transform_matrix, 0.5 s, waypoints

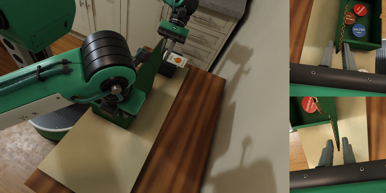R 650 -261 206, 0 21 -98, 100 0 0, 18. L 651 56 175, -1 -68 -73, -100 1 0, 18. Base. Camera 759 -458 578, -17 58 -80, 89 43 13
right matrix: 0.005 1.000 -0.003 0.650 0.977 -0.004 0.214 -0.261 0.214 -0.004 -0.977 0.206; gripper: 0.018
left matrix: -0.007 -1.000 -0.011 0.651 -0.733 0.013 -0.681 0.056 0.681 0.004 -0.733 0.175; gripper: 0.018
base: 0.000 0.000 0.000

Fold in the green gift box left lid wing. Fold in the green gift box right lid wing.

right matrix: 0.016 1.000 -0.001 0.649 0.978 -0.016 0.207 -0.258 0.207 -0.004 -0.978 0.192; gripper: 0.000
left matrix: -0.002 -1.000 -0.001 0.650 -0.731 0.002 -0.682 0.046 0.682 -0.001 -0.731 0.164; gripper: 0.000
